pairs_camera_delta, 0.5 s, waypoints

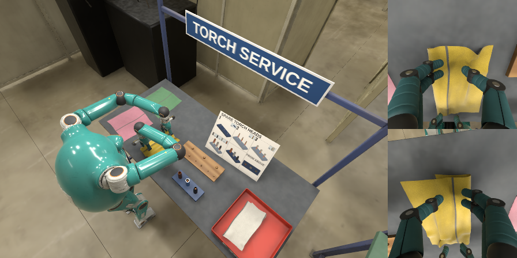R -330 125 1469, -1 57 82, -67 -61 42, 34, tips 0 -26 146, 12 25 147, -12 25 146. L -195 28 1538, -1 58 81, 67 60 -43, 34, tips 0 26 145, 12 -25 147, -12 -25 146. Base. Camera 2166, 0 -58 -82

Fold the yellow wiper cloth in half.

R: position x=-1 y=+1 z=+4 rotation rx=+0.2 ry=+0.0 rz=+0.1 thumb thumb_x=+0 thumb_y=+0 thumb_z=+0 index index_x=+0 index_y=+0 index_z=+0 middle middle_x=+0 middle_y=+0 middle_z=+0 | L: position x=-2 y=+2 z=+5 rotation rx=+0.0 ry=+0.3 rz=+0.4 grip=+1 thumb thumb_x=+0 thumb_y=+0 thumb_z=+0 index index_x=+0 index_y=+0 index_z=+0 middle middle_x=+0 middle_y=+0 middle_z=+0 | base forward=+0 left=+0 turn_left=+0.0
